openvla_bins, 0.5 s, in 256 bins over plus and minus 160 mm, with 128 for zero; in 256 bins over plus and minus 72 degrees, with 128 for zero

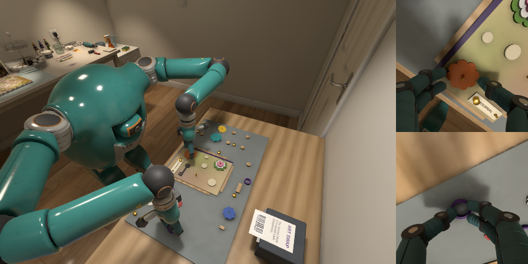R -82 285 587, 3 74 67, -64 -50 58, 14, tips 0 -16 146, 12 15 147, -12 15 147. L -34 77 808, 4 74 67, 21 65 -73, 48, tips 0 33 145, 12 -32 146, -12 -32 146. Base. Camera 641, -3 -74 -67

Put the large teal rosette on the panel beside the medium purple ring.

152 79 158 128 128 128 0 128 128 128 128 128 128 128 128 128 180 85 148 128 135 135 102 128 128 128 128 128 128 128 128 128 128 128 128
